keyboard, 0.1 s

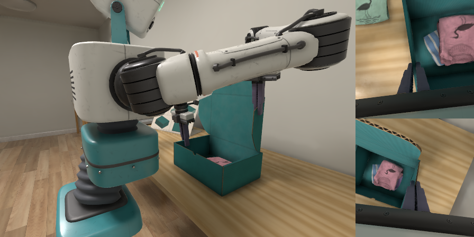R 303 109 675, 13 98 14, 73 0 -69, 3. L 41 305 879, 13 99 9, 56 0 -83, 9. Base. Camera 405, 0 20 98, 100 0 0

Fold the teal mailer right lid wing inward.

R> a3 w2 e3 z2 L> x2
